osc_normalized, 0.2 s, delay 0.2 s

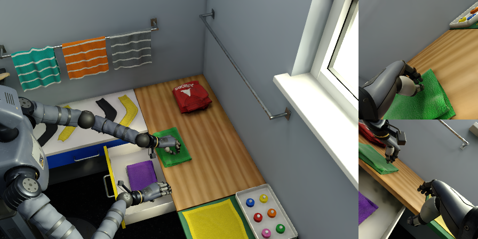R 598 -156 873, 46 11 -88, 85 22 47, 80, tips 15 -1 124, 21 94 125, 4 94 125, -12 95 122, -28 95 107. L 755 78 855, 38 -1 -93, -93 1 -38, 5, tips 16 -36 125, 21 -56 126, 4 -56 126, -12 -57 122, -28 -59 109. Base. Camera 401 -1091 2397, 21 66 -73, 95 -31 -1

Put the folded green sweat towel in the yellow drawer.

[0.004, 0.024, -0.001, 0.000, 0.000, 0.000, -0.68, 0.000, 0.000, 0.000, 0.000, 0.000, 0.000, 0.000, 0.000, 0.000, 0.000, 0.000, 0.000, 0.000, 0.000, 0.000, -0.025, 0.046, 0.017, 0.000, 0.000, -0.014, 0.80, 0.002, 0.023, -0.002, 0.000, -0.025, 0.000, 0.000, -0.028, 0.000, 0.000, -0.019, 0.000, -0.001, -0.023, 0.000, 0.000, 0.000, 0.000]
